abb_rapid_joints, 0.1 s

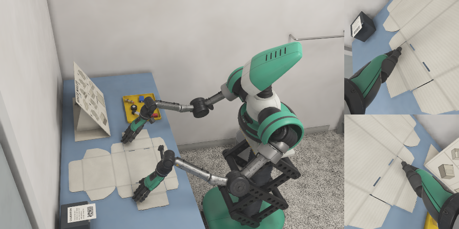R joints 51 14 -18 79 19 -94 13, 615 -195 867, -25 -1 -97, 97 2 -25, 28, tips 56 104 74, 26 141 100, 4 152 103, -17 142 101, -39 121 88. L joints 51 16 -23 81 22 -95 20, 608 178 866, -25 -1 -97, -97 -2 25, 28, tips 56 -104 74, 26 -141 100, 3 -153 103, -18 -145 98, -39 -121 87. Torso joints 233. Base. Camera 815 1210 2150, -20 -76 -62, -97 23 3
T_ROB_R: MoveAbsJ [50.7,14.0,-17.9,78.7,19.4,-94.1,13.0], vmax, fine, tool0;
T_ROB_R: g_MoveTo 27.6;
T_ROB_R: Set_thumb [55.6,104.0,74.3];
T_ROB_R: Set_index [26.2,140.7,100.5];
T_ROB_R: Set_middle [3.8,152.4,103.5];
T_ROB_R: Set_ring [-17.0,142.0,101.3];
T_ROB_R: Set_little [-39.4,121.0,87.9];
T_ROB_L: MoveAbsJ [50.9,15.6,-22.5,80.7,21.5,-94.7,19.8], vmax, fine, tool0;
T_ROB_L: g_MoveTo 28.4;
T_ROB_L: Set_thumb [55.7,-103.7,74.2];
T_ROB_L: Set_index [26.2,-141.1,100.1];
T_ROB_L: Set_middle [3.3,-153.2,102.6];
T_ROB_L: Set_ring [-17.6,-145.1,97.6];
T_ROB_L: Set_little [-39.4,-121.4,87.4];
Set_torso [233.5];
Set_base [0.0,0.0,0.0];

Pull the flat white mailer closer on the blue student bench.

T_ROB_R: MoveAbsJ [43.6,15.9,-17.0,90.6,19.4,-98.7,15.9], vmax, fine, tool0;
T_ROB_R: g_MoveTo 25.9;
T_ROB_R: Set_thumb [55.8,104.3,74.6];
T_ROB_R: Set_index [26.9,143.0,97.6];
T_ROB_R: Set_middle [4.8,150.4,105.5];
T_ROB_R: Set_ring [-17.3,145.1,97.2];
T_ROB_R: Set_little [-39.8,122.3,85.1];
T_ROB_L: MoveAbsJ [44.6,17.8,-21.6,91.6,22.0,-99.1,22.3], vmax, fine, tool0;
T_ROB_L: g_MoveTo 27.3;
T_ROB_L: Set_thumb [55.8,-103.7,74.2];
T_ROB_L: Set_index [26.9,-143.1,97.6];
T_ROB_L: Set_middle [4.3,-154.2,100.6];
T_ROB_L: Set_ring [-17.9,-145.3,97.2];
T_ROB_L: Set_little [-40.4,-123.3,84.4];
Set_base [-0.1,0.0,0.0];
